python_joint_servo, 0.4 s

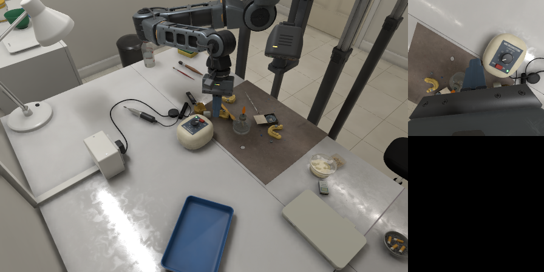R joints 41 83 -82 144 78 -92 -119, 637 159 155, 20 19 -96, 65 -76 -2, 0. Torso joints 231. Camera 1088 649 782, -42 -52 -75, -78 63 0
arm.servo_j([0.720, 1.447, -1.438, 2.522, 1.366, -1.599, -2.072])
arm.gripper.move(0.000)
torso.move(0.231)

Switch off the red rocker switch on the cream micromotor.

arm.servo_j([0.889, 1.388, -1.555, 2.546, 1.251, -1.522, -2.308])
torso.move(0.234)
